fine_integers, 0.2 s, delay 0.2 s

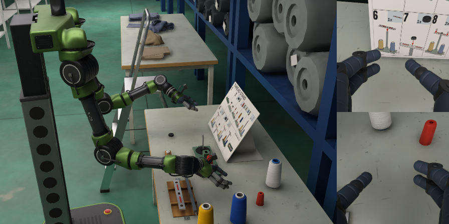R 637 -459 805, 80 -21 -56, -25 -97 1, 60, tips 0 -40 146, 12 38 147, -12 38 147. L 695 114 889, 80 -17 -57, -21 -98 0, 36, tips 0 27 146, 12 -26 146, -12 -26 147. Base. Camera 37 -1706 1802, 24 87 -44, 96 -28 -2
63661,-45876,80478,26449,-3303,14056,6033,0,-3952,14564,1152,3797,14696,-1151,3784,14699,69505,11429,88888,26866,-2862,13954,3552,0,2684,14553,1152,-2555,14633,-1151,-2600,14670,0,0,0

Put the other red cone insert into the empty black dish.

69590,-54665,80138,24997,-6161,13663,6095,0,-3898,14560,1151,3837,14699,-1152,3823,14702,69514,11434,88859,26879,-2870,13955,3584,0,2692,14549,1151,-2565,14627,-1152,-2610,14664,-1,-1,0
